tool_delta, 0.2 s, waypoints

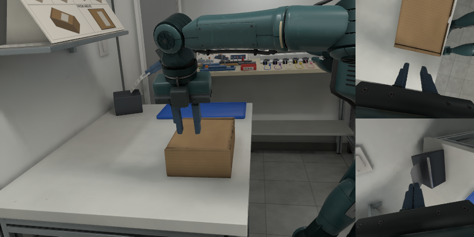R -140 235 1367, -87 47 -18, 46 89 9, 0. L 5 242 677, 6 96 26, 98 -1 -21, 28. Base. Camera 387, -2 31 95, 100 8 0

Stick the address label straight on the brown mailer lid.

R482499485500501500499 L500500500 B500500500
